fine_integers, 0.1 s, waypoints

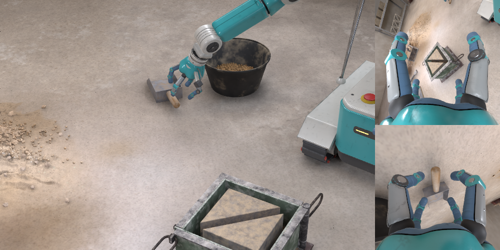R 248 -651 97, 14 -43 -89, 4 -90 44, 68, tips 0 -41 123, 41 0 123, 0 41 123, -41 0 123. L 473 112 412, 6 -88 -47, -100 -1 -9, 126, tips 0 73 123, 73 0 123, 0 -73 123, -73 0 123. Camera 1572 462 1168, -63 -52 -58, -62 79 -3
24818,-65096,9682,26872,989,1784,6839,0,-4081,12313,4095,0,12326,0,4098,12327,-4097,0,12327,47347,11219,41230,15550,-16202,10256,12610,0,7274,12311,7281,0,12307,0,-7282,12307,-7281,0,12307

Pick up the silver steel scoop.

24368,-67203,7035,28158,1500,1497,6876,0,-4148,12234,4055,0,12339,0,4056,12339,-4056,0,12340,47341,11212,41226,15549,-16206,10262,12610,0,7274,12311,7282,0,12307,0,-7282,12307,-7282,0,12307
